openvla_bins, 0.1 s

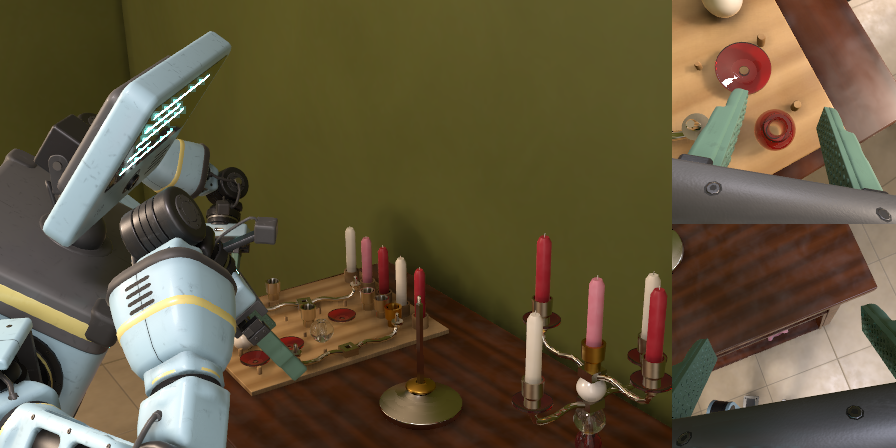R -68 142 1213, 57 67 48, 34 33 -88, 110. L -238 119 2034, -6 94 -34, -99 -1 14, 54. Base. Camera 928, -4 -93 -37

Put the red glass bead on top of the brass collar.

128 128 128 128 128 128 255 128 131 130 128 128 128 124 128 128 128
